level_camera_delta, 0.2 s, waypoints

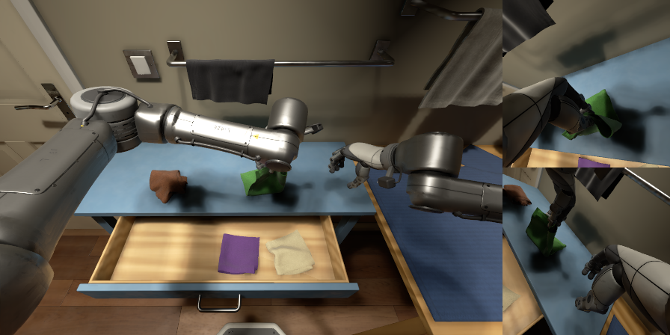R 263 464 394, -6 99 11, -47 -12 87, 47, tips 13 19 134, 25 82 135, 7 82 135, -11 83 132. L 56 473 435, 7 99 -15, 43 -17 -88, 0, tips 17 -44 134, 25 -57 136, 7 -56 136, -11 -51 132. Base. Head 0 47. Camera 1411, 0 73 68, 100 0 0

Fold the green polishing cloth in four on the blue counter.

R500500500500500500501t500500500r500500500 L499504505499499499500t501488496i498509497m500503499r500500500 B500500500 E499500
